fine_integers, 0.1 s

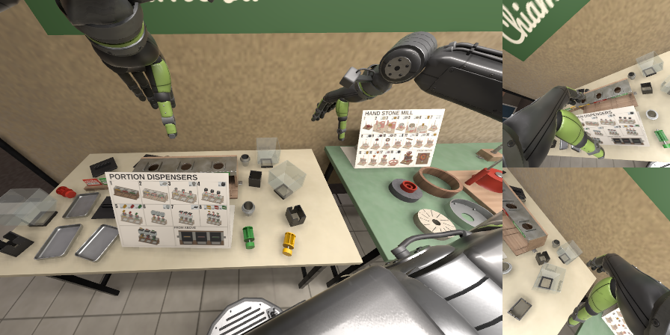R 430 -414 404, 0 0 -100, 100 0 0, 96, tips 15 -12 123, 21 106 124, 4 106 125, -13 107 122, -28 104 102. L 426 0 523, 0 0 -100, -100 0 0, 96, tips 15 12 123, 21 -106 124, 4 -106 125, -13 -107 122, -28 -104 102. Base. Head -21 45. Camera 97 -35 676, 66 -26 -71, -37 -93 0
43013,-41417,40401,-22188,-22194,-23,9600,1507,-1196,12310,2112,10564,12424,394,10632,12533,-1255,10667,12163,-2814,10436,10223,42590,45,52325,-22223,22201,56,9600,1508,1198,12309,2108,-10565,12424,400,-10619,12530,-1252,-10689,12154,-2812,-10438,10222,0,0,0,-3749,7816

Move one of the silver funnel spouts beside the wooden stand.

43091,-41208,40441,-22201,-22209,1,9600,1507,-1194,12310,2112,10562,12425,393,10631,12533,-1256,10666,12164,-2815,10434,10224,42691,282,52303,-22235,22211,23,9600,1507,1198,12309,2108,-10565,12424,400,-10619,12530,-1252,-10689,12154,-2813,-10438,10222,-966,-3583,91,-3748,7816
